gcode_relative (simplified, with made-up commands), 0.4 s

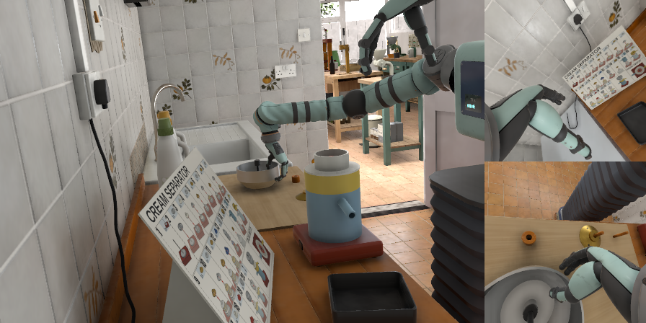R 492 -521 63, 31 -40 -86, -53 68 -51, 34, tips 12 16 105, 21 63 106, 5 62 105. L 443 380 451, 0 0 -100, -100 0 0, 81, tips 13 10 103, 18 -89 104, 3 -90 105. Base. Camera 747 1065 502, -9 -97 -23, -99 12 -10

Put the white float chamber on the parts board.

T1 G91 G1 X-3.0 Y29.9 Z56.1 A2.0 B0.0 C-4.8 S52.2
T1 M100 (thumb) 0.1 -11.1 0.0
T1 M100 (index) -1.0 10.9 0.0
T1 M100 (middle) 0.1 12.5 0.1
